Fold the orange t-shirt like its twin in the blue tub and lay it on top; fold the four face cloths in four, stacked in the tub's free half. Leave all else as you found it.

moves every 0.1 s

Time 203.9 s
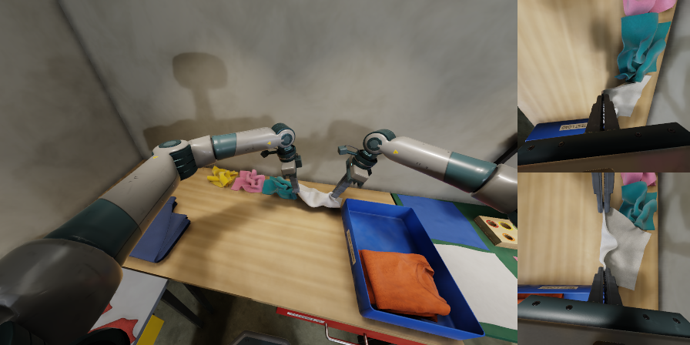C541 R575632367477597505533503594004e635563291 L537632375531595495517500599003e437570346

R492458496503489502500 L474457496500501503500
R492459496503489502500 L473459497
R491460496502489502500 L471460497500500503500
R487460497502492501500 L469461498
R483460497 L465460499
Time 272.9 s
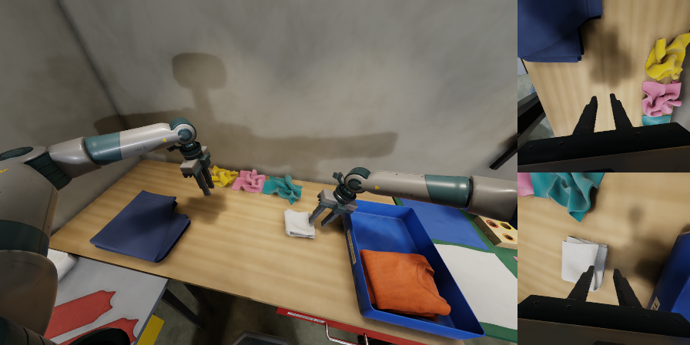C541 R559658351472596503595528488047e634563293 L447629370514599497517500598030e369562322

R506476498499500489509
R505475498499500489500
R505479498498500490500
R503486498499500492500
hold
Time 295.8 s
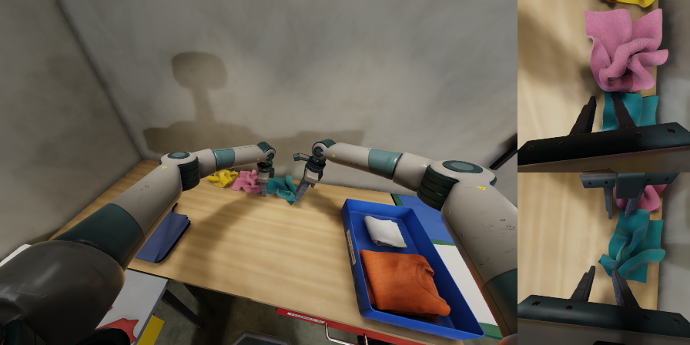C541 R544653385478597504532504594040e605567314 L505667403502600508518492598037e440580344

R498495498497514499500
R499497498498508499500
hold
hold
hold
L500500501501500500491
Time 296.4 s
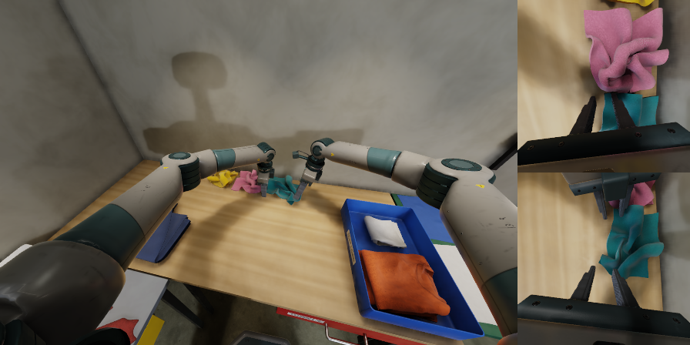C541 R543652385479598503542506591040e604566315 L506667403502600508518492598037e440580344

L500500503502500500482
L501500505504500500500
L501500505505500499491
L501500506505500499500
L501501506504500499500
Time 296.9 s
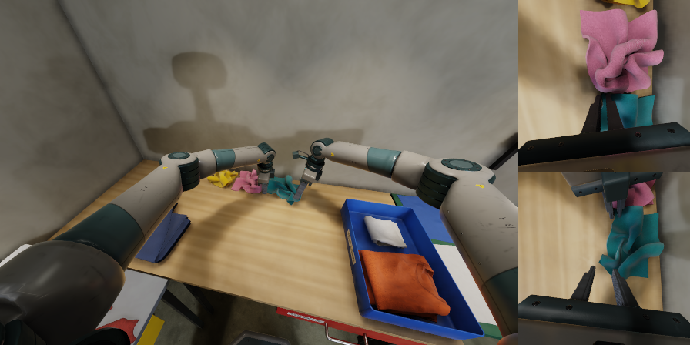C541 R543652385479598503542506591040e604566315 L506667405503599513518487598011e439580344

hold
hold
L499500500501499500500
L499500500501499500494
L499500499501500500494
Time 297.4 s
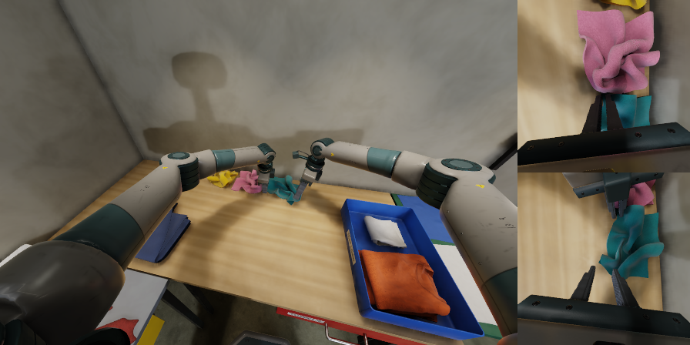C541 R543652385479598503541506591040e604566315 L506667407503599515517484597008e439580344

L499501499
hold
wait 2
L499500498498500500500
L499499496496500500500
L499496494494500501500
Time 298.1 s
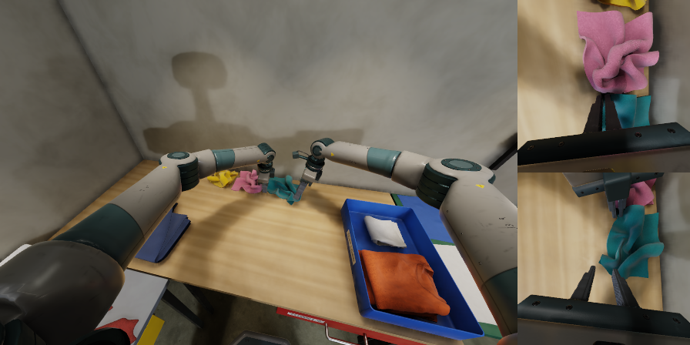C541 R543652385479598503542506591040e604566315 L506667407503599515518485597007e439580344

L499494492493500501500
L498490491493500500500
L498487489494500498490
L497485489494500497500
L498486490495500496500
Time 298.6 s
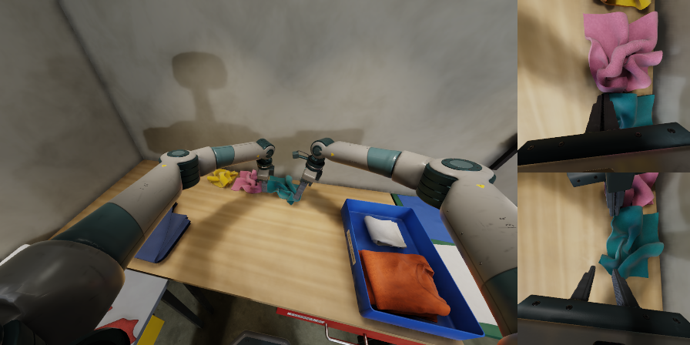C541 R543652385479598503542506591040e604566314 L505664403504600506518493598003e439578345

L498489493
hold
hold
hold
hold
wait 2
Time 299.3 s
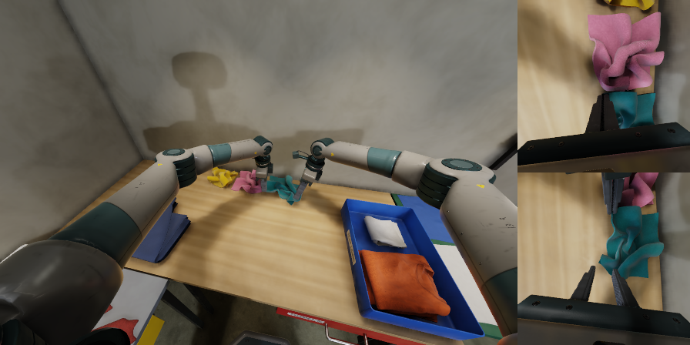C541 R543652385479598503542506591040e605566314 L505661402506600503517496598003e437578345

R499499499499506500500 L500499498499500498500
R499499499498512499500 L501499498499500497500
R499499499497518498500e493496504 L500499498498500496500
R499499499497519498500 L500499498498500495500
R498499499497520498500 L499499498498500495500
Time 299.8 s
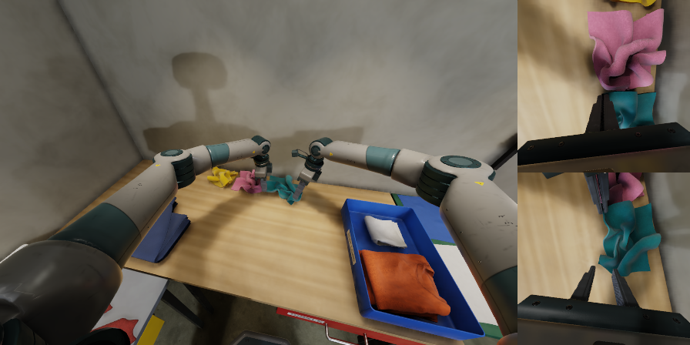C541 R543652385481598504557508582040e604564315 L505661402510599501517497598003e436578345

R498500499497520499500 L499499498498500495500
R498500499496520499500 L499499498498500495500
R498500499496520499503 L499499498498500495500
R497500499496520498500 L498499499499500495500
R496500499496520498500 L498499499499500495500
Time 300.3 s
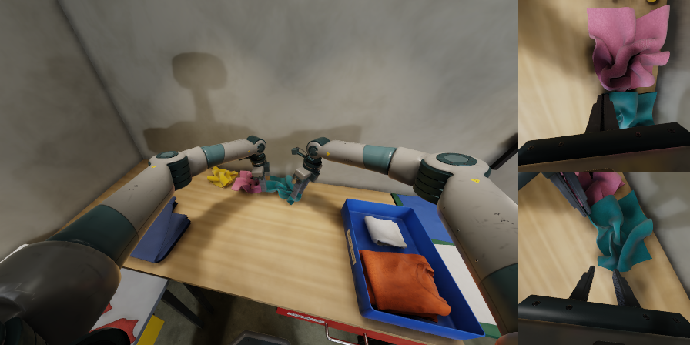C541 R542652385484599503578511562043e602563316 L505661401517599498517499598003e433580344

R496500499497520498500 L498499498499500495500
R497500499497520498500 L499499498498500495500
R497501499497520498500 L499499498498500496500
R497501499496520498500 L499499498498500496500
R497501500497520498500 L499499498499500496500
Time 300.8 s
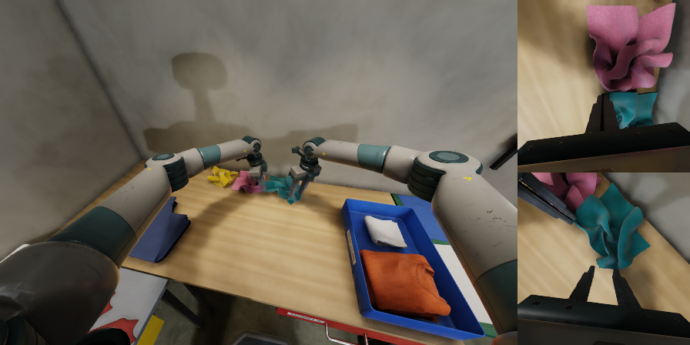C541 R541653385487599502592511538043e599563317 L505661401523597496517500598003e430581344

R497500500498520497500 L499499498499500495500
R496500500499520496500 L499498498499500495500
R496500500499520496500 L499498498499500495500
R496501500499520496500 L499498498499500495500
R496501501498521496500 L499499498499500496500
